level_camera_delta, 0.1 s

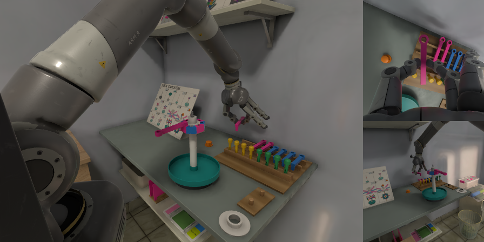R 254 286 803, 29 92 25, 83 -12 -55, 7, tips 0 -17 174, 30 107 171, 0 14 176, -30 109 170. Base. Camera 444, -1 33 94, 100 4 0

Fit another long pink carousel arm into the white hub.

R456467485499474501493t500524488i500502499m500465480r500500500 B500500500
